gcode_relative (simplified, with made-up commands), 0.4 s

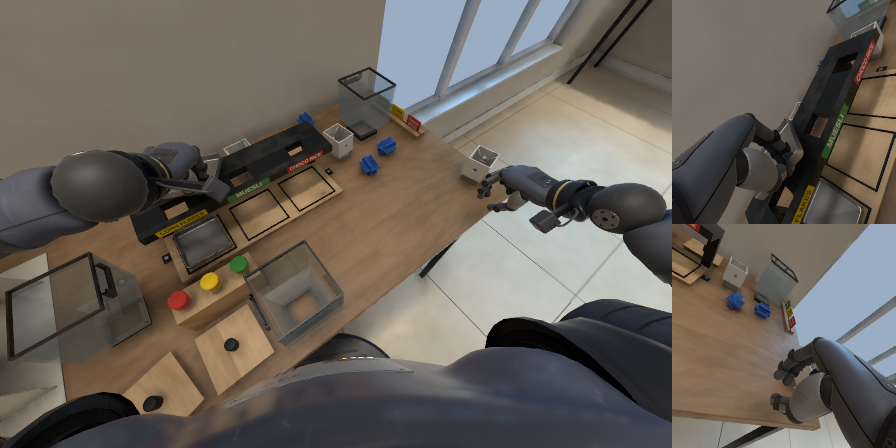R 400 -410 852, 25 4 -97, 95 16 26, 16, tips 15 31 124, 24 63 125, 7 62 125, -10 40 66, -22 39 59. L 466 197 937, 23 14 -96, -97 14 -21, 0, tips 15 -42 123, 22 -54 125, 6 -53 125, -10 -43 56, -22 -42 51. Base. Camera 118 -11 1305, 52 -8 -85, -16 -99 0

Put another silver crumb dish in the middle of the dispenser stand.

T2 G91 G1 X-23.2 Y-66.4 Z-0.5 A-0.2 B-0.6 C15.0 S0.0
T2 M100 (thumb) -1.1 1.1 0.0
